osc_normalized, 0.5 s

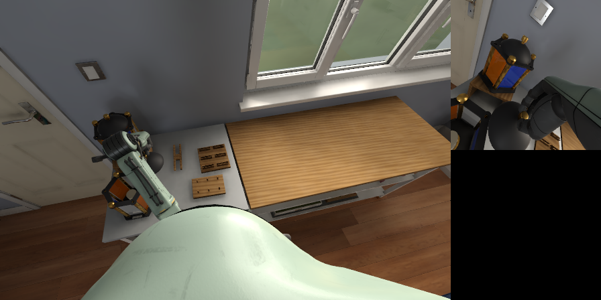R 589 255 1006, 0 -1 -100, 100 4 0, 12, tips 20 37 148, 30 69 150, 8 68 149, -13 51 68. Base. Camera 102 -13 1667, 56 -10 -82, -18 -98 0

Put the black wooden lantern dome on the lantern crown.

[-0.378, 0.522, 0.081, 0.000, 0.000, 0.000, 1.00, 0.000, 0.000, 0.000, 0.000, 0.000, 0.000, 0.000, 0.000, 0.000, 0.000, 0.000, 0.000, 0.000, 0.000, 0.000]
